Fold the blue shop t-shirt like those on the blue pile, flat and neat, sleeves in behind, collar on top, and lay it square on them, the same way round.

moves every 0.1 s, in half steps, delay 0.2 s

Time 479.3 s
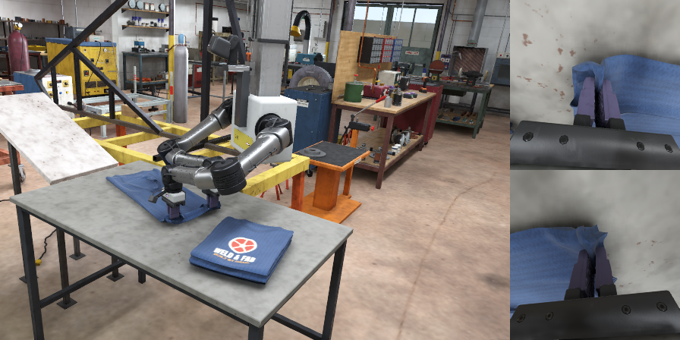C519 R465681653500600500566500425007e408643712 L429681621500600500434500575006e485614565

R483466517e468452505 L483468517
R482468519e472460511 L482468519
R481468521e479472516 L481468521
R481472523500500500500 L481470523
R478472524 L478472524
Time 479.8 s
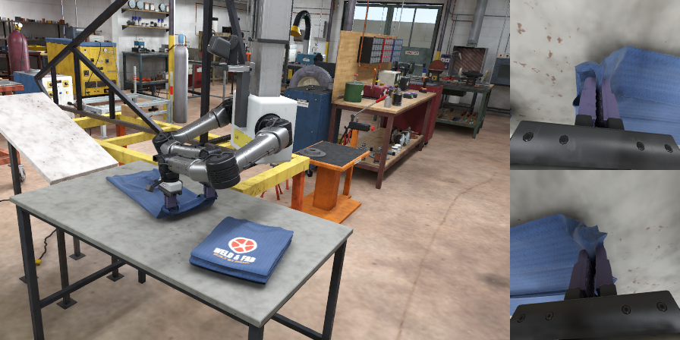C519 R461672658500600500566500425007e401634714 L425672626500600500434500575004e479611568

R480474525 L478474524
R481478521 L481478523
R486484514e485480516 L485484516e481486512
R492490510e486476508 L492490510
R496496505e493482502 L497496503
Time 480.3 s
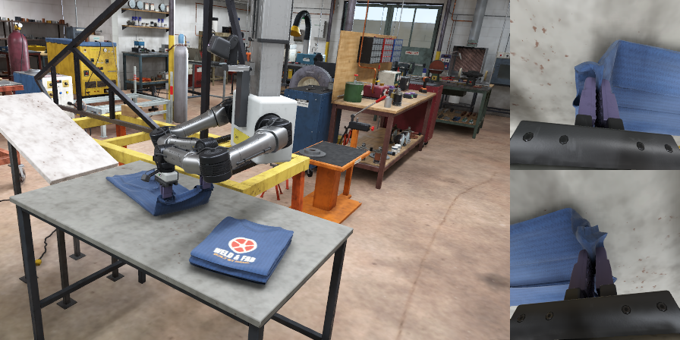C519 R456665664500600500566500425007e397629720 L420665632500600500434500575004e473607572

hold
hold
hold
hold
R498494499 L497494501
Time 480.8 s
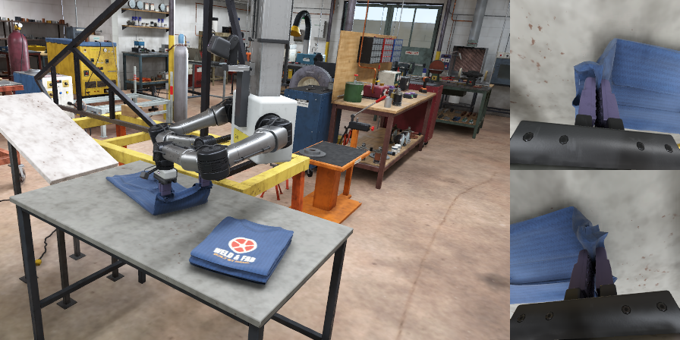C519 R455665665500600500566500425007e396627720 L419665633500600500434500575004e472607572

R497488503 L497488503
R493476506 L493476506
R492466510 L492466510
R488454515e480444507 L487454512
R485448518e476430512 L485448516
R480444520e478438519 L480444520
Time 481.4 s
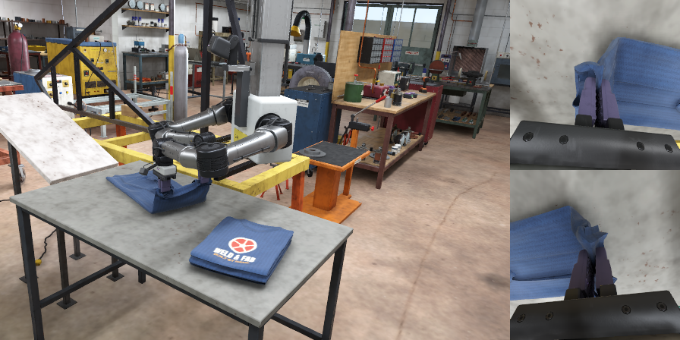C519 R454659666500600500566500425007e393621722 L418659635500600500434500575004e470603573

R479446522e481460527 L478446524
R477450526 L477450526
R477454528 L477452528
R474454529 L473454531
R471454532e486450544 L471454532
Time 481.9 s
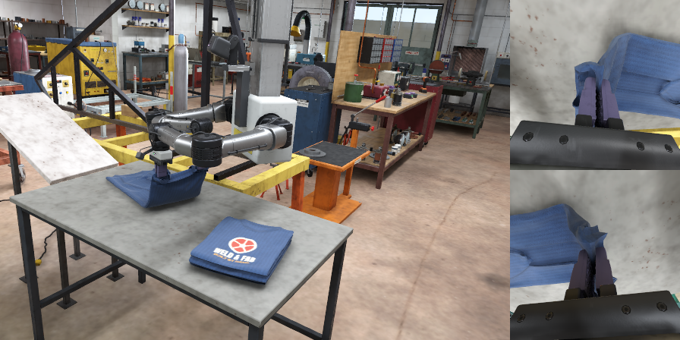C519 R448645672500600500566500425007e389609728 L413645640500600500434500575004e464596578

R468458535e483438556 L468458535
R466460539e487446562 L467458537e481488521
R465462540 L466462539e467472541
R465466540 L464468540
R464472540 L463472542
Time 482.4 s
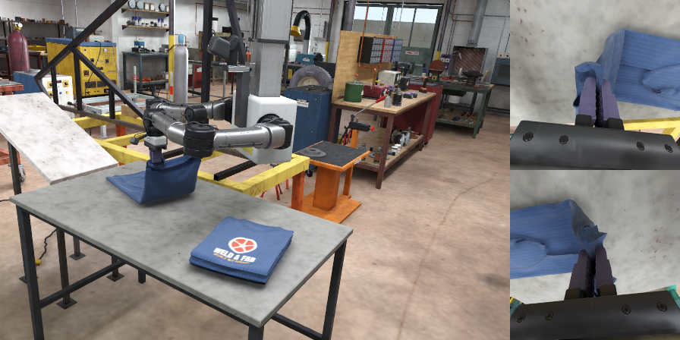C519 R440633681500600500566500425007e385596743 L405633650500600501434499575004e456590588

R463472542 L463474542499500502500
R463478542 L463476542
R463480542 L463478542
R467484537 L467484537
R473488531 L472490530
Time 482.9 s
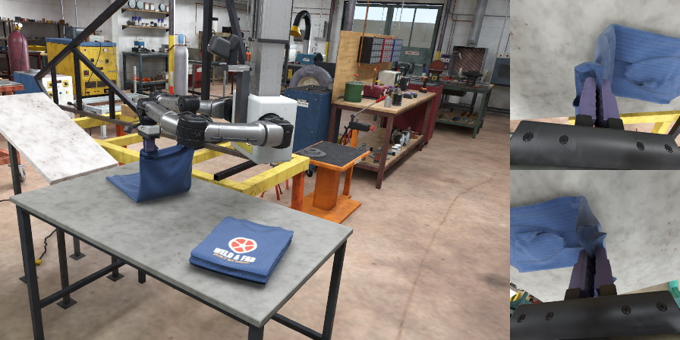C519 R431626692500600500566500425007e385593761 L395626661500600500434500575004e448586601

R481494521 L481494521
R489496513 L489496513
R493498506
hold
L500500500
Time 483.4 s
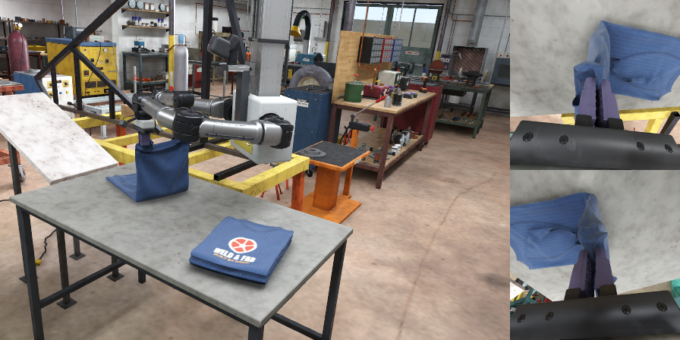C519 R425624699500600500566500425007e387593769 L389624667500600500434500575004e445585607

hold
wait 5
R501500498 L501500498
B500500499
R501500496 L502500494 B500500497
R500500496500498500500 L502500494500498500500 B500500496
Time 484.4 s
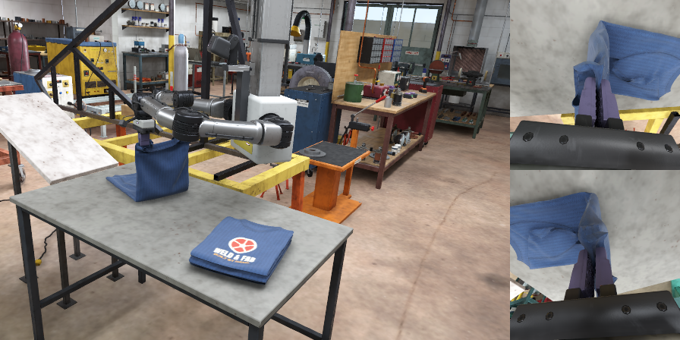C519 R425624698500600500566500425007e387593769 L389624667500600500434500575004e445585607

R500500494 L501500492 B500500495
R500500494500498500500 L502500490500498500500 B500500494
R501500492500498500500 L503500486500496500500 B500500493
R500500489500498500500 L505500485 B500500492
R500500487500496500500 L506500483500496500500e507490487 B500500491
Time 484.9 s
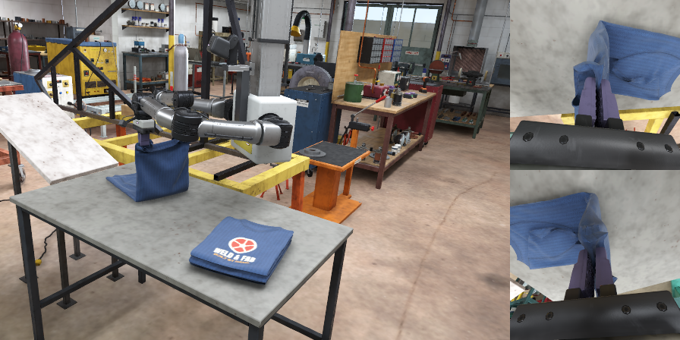C519 R425624699500600500566500425007e388593769 L389624667500600500434500575004e444586606

R500500487500496500500 L506500483500496500500e506492487 B500500490
R500500487500496500500 L505498480500496500500 B500500488
R501498485500496500500 L505498478500494500500 B500500487
R501498484500494500500 L507498477500494500500 B500500487
R502500482500494500500 L508500475500494500500 B500500486
